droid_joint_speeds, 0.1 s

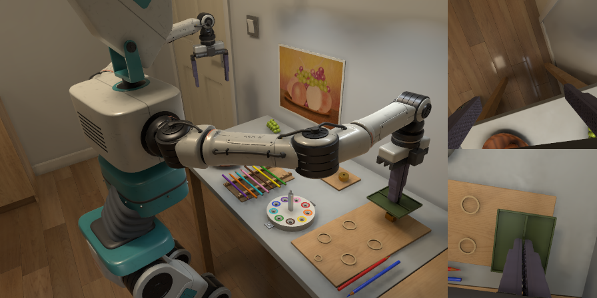R joints 101 67 -102 63 -85 90 -83, 488 -560 91, 0 0 -100, 98 -20 0, 3. L joints 109 35 -103 53 -77 99 -95, 590 340 195, 0 0 -100, 93 -36 0, 128. Torso joints 298. Base. Camera -291 -864 702, 52 69 -50, 76 -64 -9

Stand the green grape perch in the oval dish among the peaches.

[0.11, -0.04, 0.05, -0.07, -0.02, 0.16, -0.02, 1.00, 0.00, 0.00, 0.00, -0.01, 0.00, 0.00, 0.00, 0.00, 0.000, 0.000, 0.000, 0.00]
